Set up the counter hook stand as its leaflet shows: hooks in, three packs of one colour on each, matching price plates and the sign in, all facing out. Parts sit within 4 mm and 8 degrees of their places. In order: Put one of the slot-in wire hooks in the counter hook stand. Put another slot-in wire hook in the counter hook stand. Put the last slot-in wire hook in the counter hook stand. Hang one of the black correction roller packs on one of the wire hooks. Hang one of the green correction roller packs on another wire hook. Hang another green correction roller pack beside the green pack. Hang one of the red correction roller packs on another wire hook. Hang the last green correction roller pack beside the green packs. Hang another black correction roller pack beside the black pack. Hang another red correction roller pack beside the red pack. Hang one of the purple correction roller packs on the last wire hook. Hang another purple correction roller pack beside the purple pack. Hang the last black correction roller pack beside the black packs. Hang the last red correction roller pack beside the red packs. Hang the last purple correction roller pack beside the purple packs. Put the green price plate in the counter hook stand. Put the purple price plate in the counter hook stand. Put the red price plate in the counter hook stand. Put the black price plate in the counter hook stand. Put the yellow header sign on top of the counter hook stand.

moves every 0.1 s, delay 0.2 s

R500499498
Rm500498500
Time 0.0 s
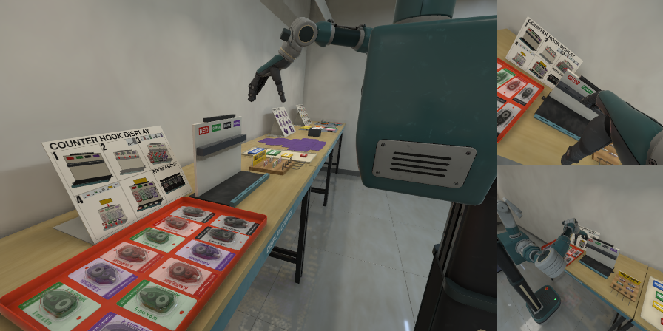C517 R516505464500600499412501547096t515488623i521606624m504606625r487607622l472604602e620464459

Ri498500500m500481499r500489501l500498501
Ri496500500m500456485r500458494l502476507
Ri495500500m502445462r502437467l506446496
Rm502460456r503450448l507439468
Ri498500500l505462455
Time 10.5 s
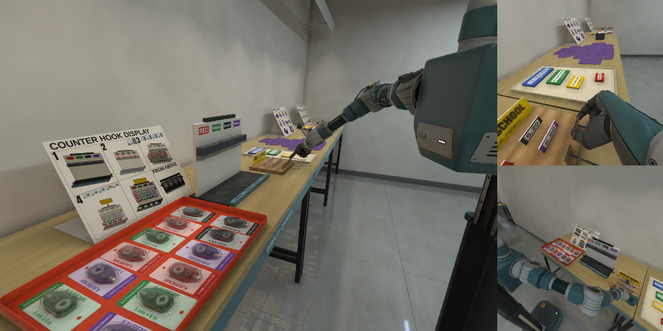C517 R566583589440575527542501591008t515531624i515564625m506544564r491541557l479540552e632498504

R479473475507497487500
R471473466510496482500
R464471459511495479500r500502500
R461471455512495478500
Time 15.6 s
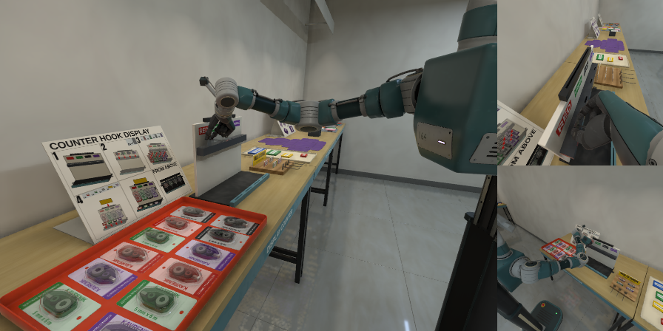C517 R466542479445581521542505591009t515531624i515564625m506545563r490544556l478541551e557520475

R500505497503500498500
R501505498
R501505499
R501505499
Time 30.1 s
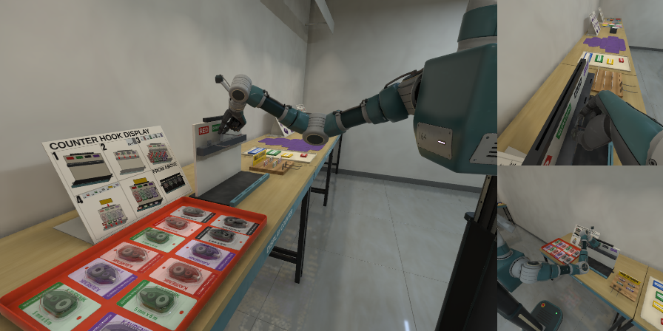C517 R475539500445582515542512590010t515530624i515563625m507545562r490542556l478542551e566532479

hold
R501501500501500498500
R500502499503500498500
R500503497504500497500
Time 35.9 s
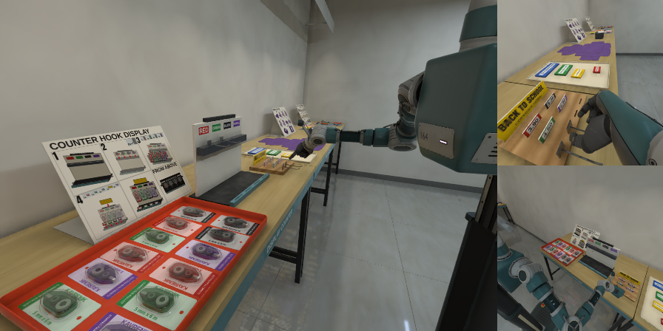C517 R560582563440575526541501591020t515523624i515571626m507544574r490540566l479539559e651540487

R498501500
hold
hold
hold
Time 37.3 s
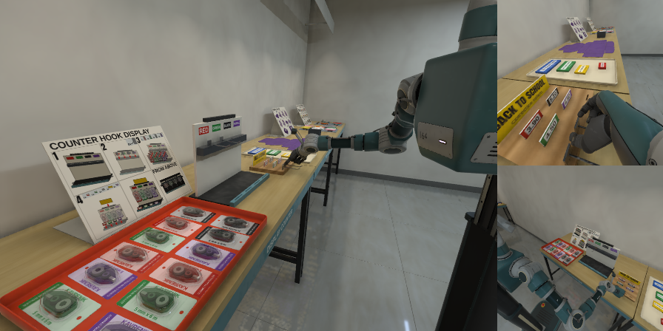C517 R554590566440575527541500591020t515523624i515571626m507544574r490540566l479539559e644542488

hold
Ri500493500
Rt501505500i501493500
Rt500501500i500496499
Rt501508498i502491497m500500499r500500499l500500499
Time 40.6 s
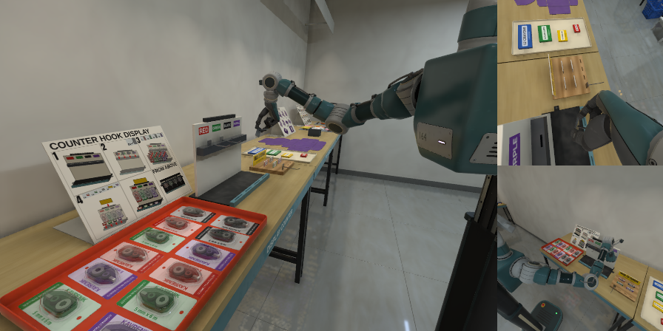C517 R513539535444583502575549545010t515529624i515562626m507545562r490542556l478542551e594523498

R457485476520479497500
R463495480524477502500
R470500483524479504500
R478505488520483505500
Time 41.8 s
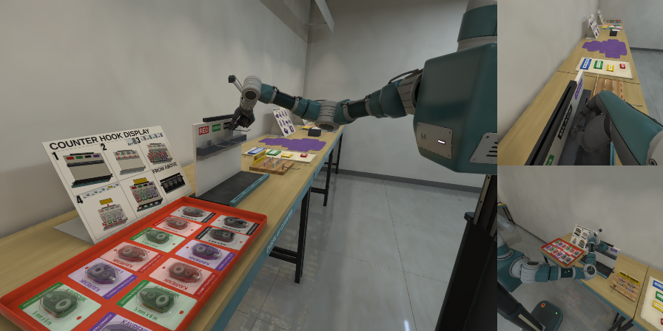C517 R485537520443580516542512590010t515529624i515562626m507545562r490542556l478542551e581520494

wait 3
R502501499
R503502499
R502502499
R501502499
R500502499
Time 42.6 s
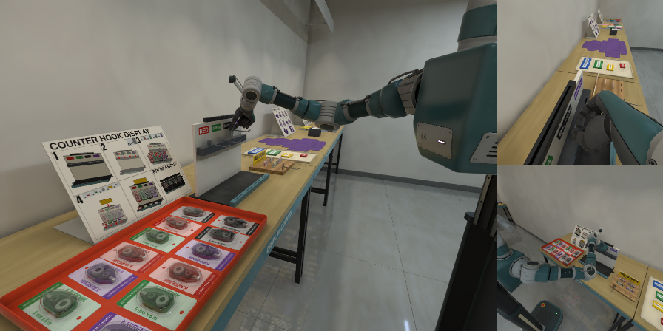C517 R485538520443580516542512590010t515529624i515562626m507545562r490542556l478542551e582520494

R500502499
R501501499
R501501499
R502501500
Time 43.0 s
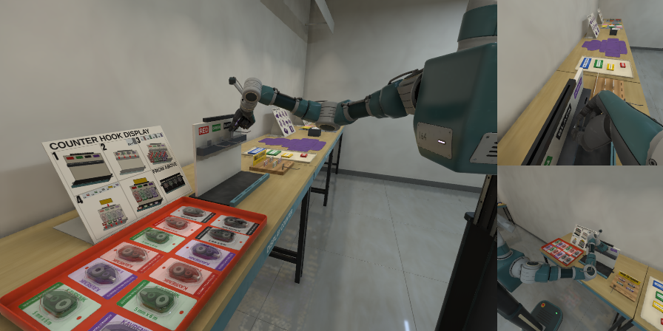C517 R485539521443580516542512590010t515529624i515562626m507545562r490542556l478542551e582521494

R501501500501500499500
R501501498503501498500
R500502496505501497500
R499503495506500497500
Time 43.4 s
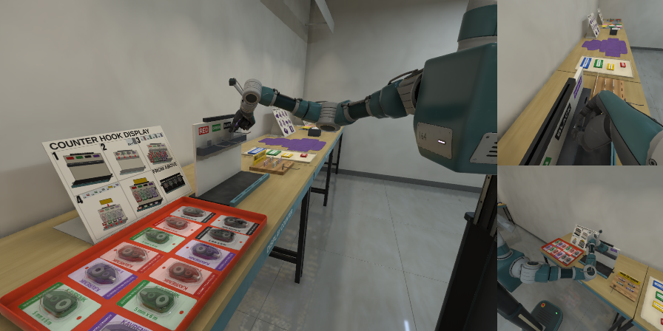C517 R485540521443581517542511590010t515529624i515562626m507545562r490542556l478542551e582521493

R499504496506500497500
R499504496505500497500
R500505496505500497500
R500505497
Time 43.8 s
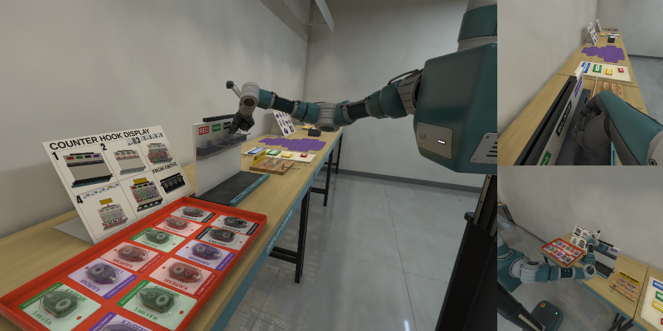C517 R485542520447581524543502590010t515529624i515562626m507545562r490542556l478542551e580522492

R501505498e500500500
R501505499e501499501
R501504499
R501502499
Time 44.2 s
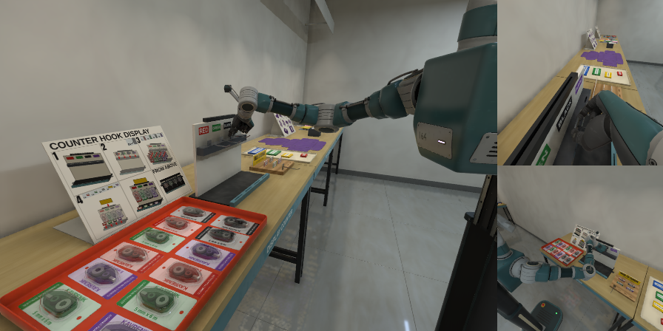C517 R484545520449582526543498590010t515529624i515562626m507545562r490542556l478542551e580522492

hold
hold
Rt501509498i502490497
Rt501500500i500499500
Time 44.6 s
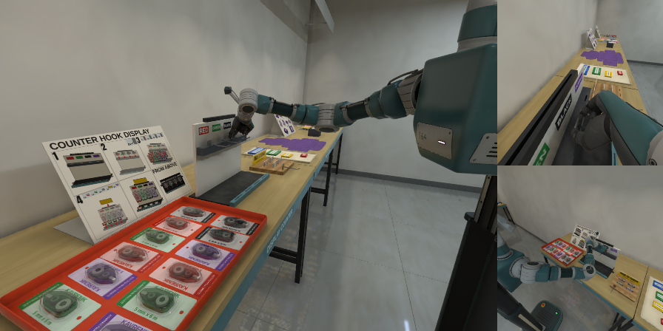C517 R484546520448582526543498590010t515529624i515562626m507545562r490542556l478542551e580522492

Rt500499500i500501500
Rt500499500i500502500
Rt500498500i500502500
Rt500498500i500502500
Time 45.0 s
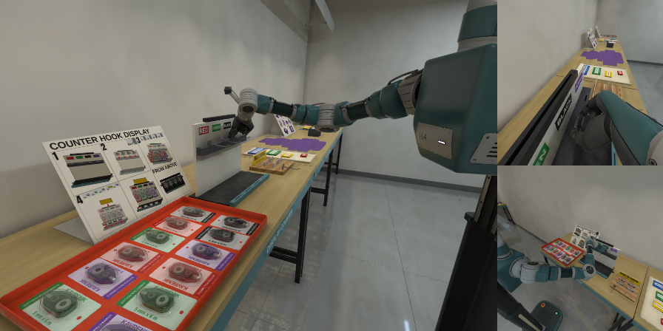C517 R484546520448582526543498590013t515527624i515565626m507545562r490542556l478542551e580522492

Rt500495500i500505500m500499504r500500503l500499503
Rt500497500m500498507r500499504
Rt500499500m499499508r501497505l501498506
Rm499500506r500499505l501499503
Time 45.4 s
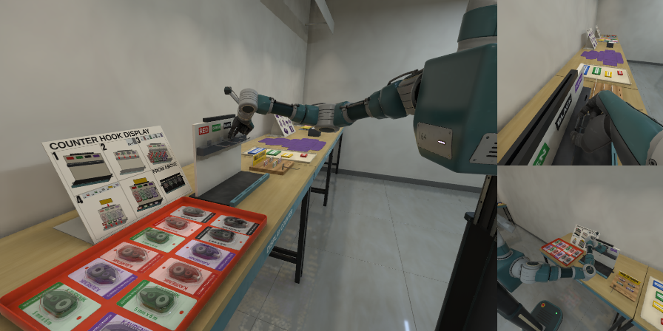C517 R484546520448582526543498590018t515523624i515569626m507544566r490542559l478541553e580522492

Rm500500505r500500504l500500503
Rm500500502r500501503l500500502
Rm500500502r500500502
Rr500500502
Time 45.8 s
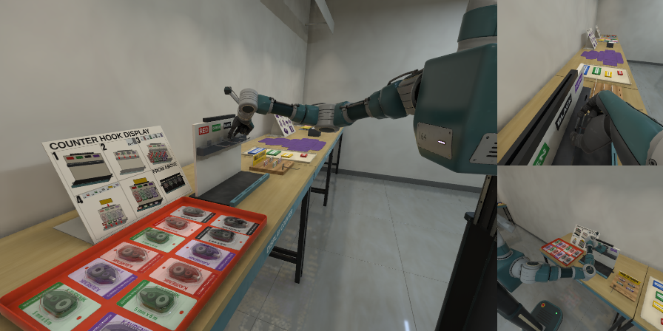C517 R484546520448582526543498590018t515524624i515570626m506543573r490541564l478540558e580522492

Rl501500501
R504495497r500500501
R509486494
R516479492500501502500t500499500l500499501
R523477492499503504500
R528485496498506508500
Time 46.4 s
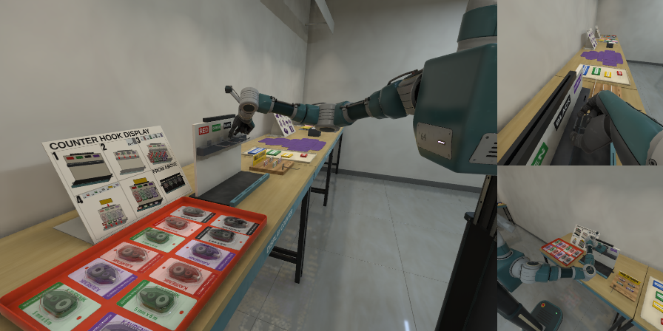C517 R487542519448581526543498590018t515524624i515570626m506543574r490540566l479540559e582521494

R531496501497510514500
R535506506497514520500e541501512
R540511508496516524500
R540512508496516524500
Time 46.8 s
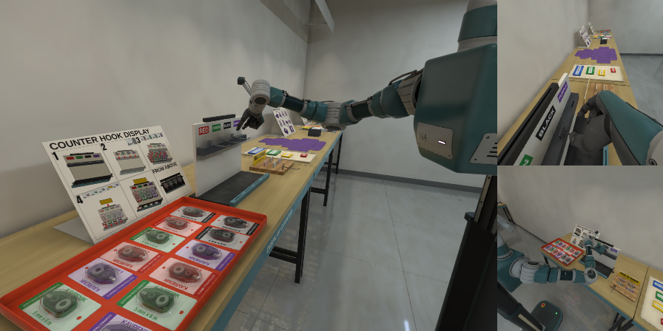C517 R498538518439574529552508585019t515523624i515570626m506543574r490540566l479539559e594521498

R535511507496515521500
R528510506495512516500e532500503
R525509506495508512500e528513497
R524509507495506509500e527523493
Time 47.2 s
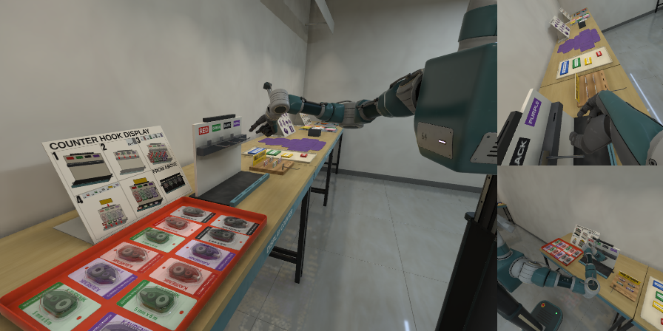C517 R512542523427555540563532571019t515523624i515570626m506543574r490540566l479539559e611520502

R528509511493503504500e529509496
R531510514490499498500e535486502
R532509516489496495500e535481502
R532510518487490488500e528496497
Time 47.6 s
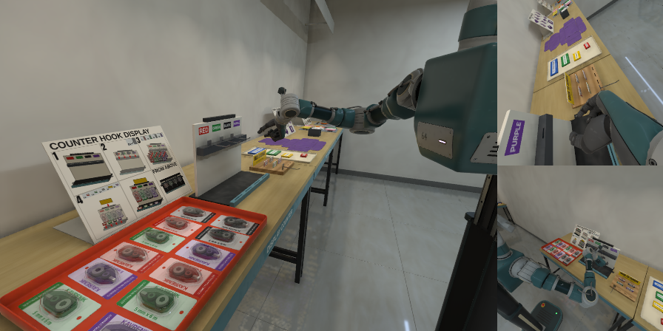C517 R522546527424552539563545563019t515523624i515570626m506543574r490540566l479539559e624522501

R532513521485484480500e519503496
R534519524489480477500
R535526525496479479500
R536535524507482484500
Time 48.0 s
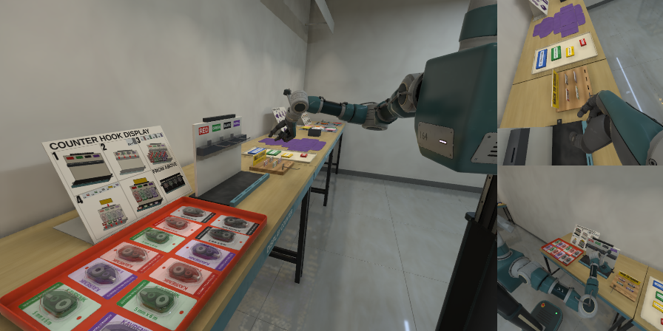C517 R535552535433572516562543565019t515523624i515570626m506543574r490540566l479539559e633521500

R535540522517486491500e532527480
R533542518523489497500e536529475
R529539515524491500500
R518535512521493502500
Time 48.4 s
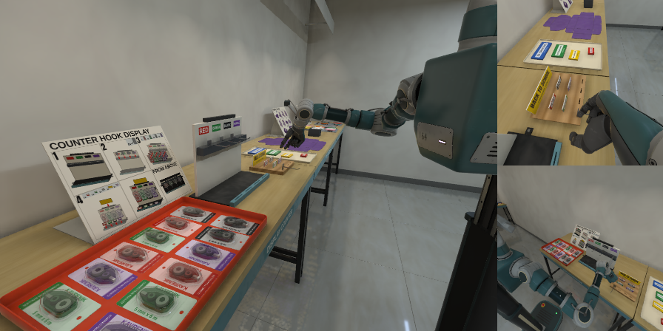C517 R549568546444582511550523583019t515523624i515570626m506543574r490540566l479539559e645530494

R506532510515495502500
R496525508509497501500
R492518506e491506501
R493509502502500501500e492503502
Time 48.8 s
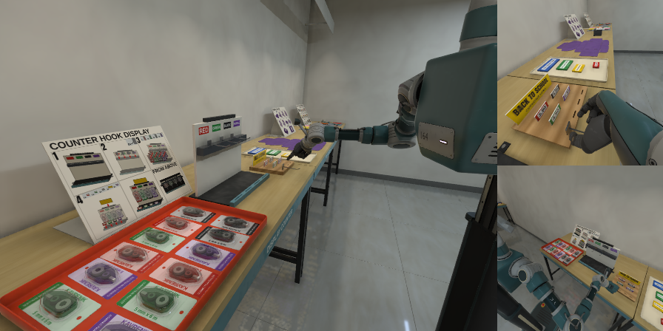C517 R556580551441577525542504591019t515523624i515570626m506543574r490540566l479539559e651537488

hold
hold
hold
hold
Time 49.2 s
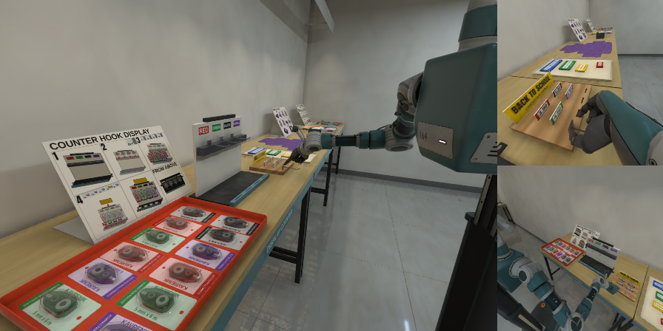C517 R553585553440575527541500591019t515523624i515570626m506543574r490540566l479539559e649539487

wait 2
R496505501
R493510503
R491512505
R492510504
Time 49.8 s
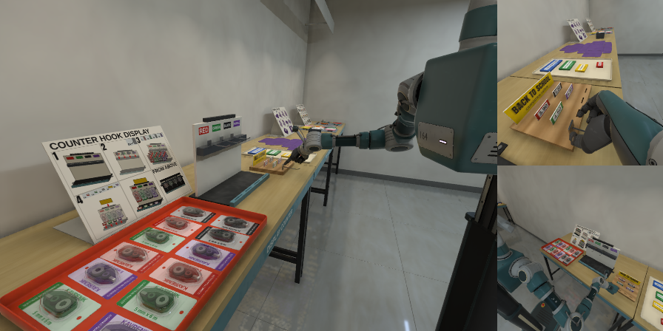C517 R552587554440575527541501591019t515523624i515570626m506543574r490540566l479539559e647540488

R495505501
R499501499
hold
Rt500502500i500496499
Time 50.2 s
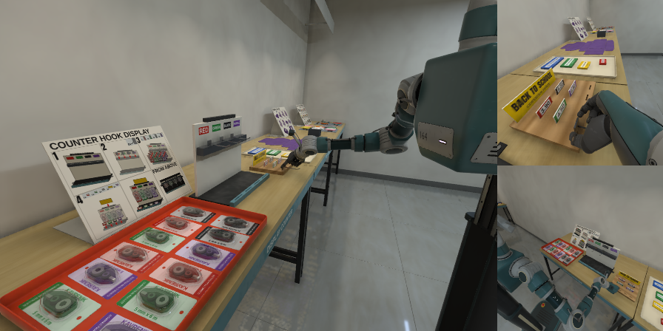C517 R549590555440575527541500591019t515523624i515570626m506543574r490540566l479539559e644542488

Rt500505500i500493499
Ri500494500
Rt500504500
Rt500504500i500496500
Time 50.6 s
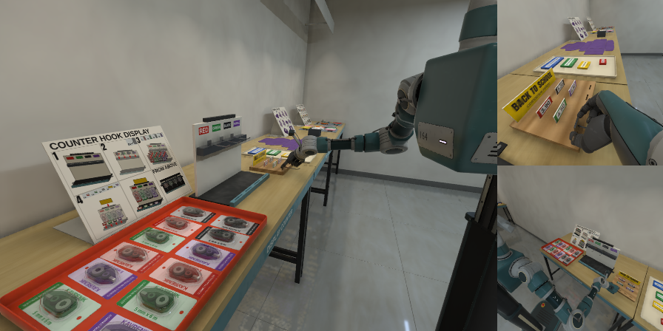C517 R549590555440575527541500591014t515526624i516566625m506543574r490540566l479539559e644542488

Rt500499500i500498500
Rt500506499i501492498m500500499r500500499l500500499
Rt501513496i502486495m500500497r500500497l501500497
Rt502519494i503482493
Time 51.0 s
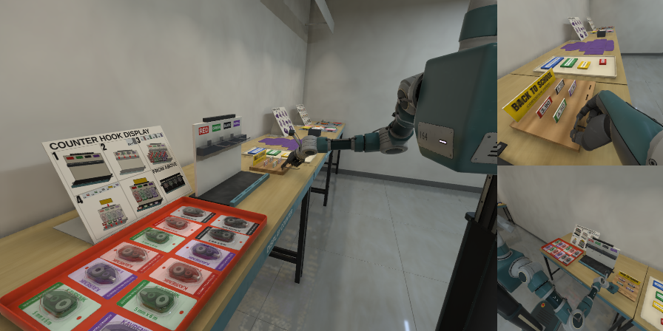C517 R549590555440575527541500591011t515527624i516563626m506543574r490540566l478539559e644542488

Rm500500497r500500497l501501497
Rt501519494i502483494m500500497r500500497l501501497
Rm500500497
Rm500500497r500500497l500500498
